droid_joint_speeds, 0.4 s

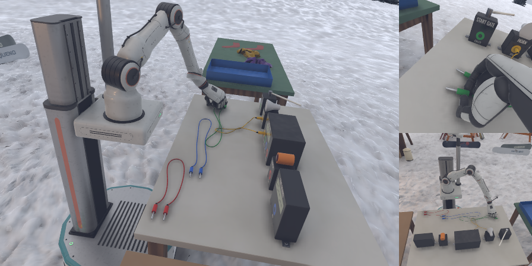R joints -66 51 96 -96 33 146, 430 602 -3, 3 32 -95, 100 -6 1, 4, tips 25 48 154, 25 85 156, 9 62 106, -14 57 94, -30 56 85. Torso joints 541. Base. Camera 459 -956 716, -6 86 -51, 99 12 8

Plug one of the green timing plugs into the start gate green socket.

[0.00, 0.00, 0.00, 0.00, 0.00, 0.00, 1.00, 0.002, 0.003, -0.001, 0.000, -0.009, 0.000, 0.000, 0.000, 0.000, 0.000, 0.000, 0.000, 0.000, 0.000, 0.000, 0.000, 0.000, 0.000, 0.000]
